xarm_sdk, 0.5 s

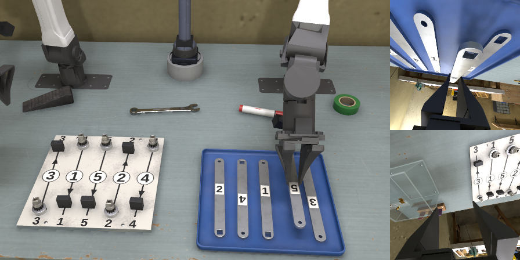R 369 -353 991, 26 0 -97, 2 100 1, 75. L 440 236 868, 68 0 -74, 2 100 2, 19. Camera 992 74 1468, -75 -4 -66, -4 100 -1
right.set_servo_cartesian([368.7, -352.5, 990.7, 179.6, 14.9, 178.7])
right.set_gripper_position(850)
left.set_servo_cartesian([439.9, 235.8, 867.6, 178.5, 42.5, 178.0])
left.set_gripper_position(220)

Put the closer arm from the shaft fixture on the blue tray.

right.set_servo_cartesian([369.0, -352.4, 990.8, 179.6, 15.0, 178.7])
left.set_servo_cartesian([439.9, 236.1, 863.1, 178.6, 42.5, 177.9])
left.set_gripper_position(107)
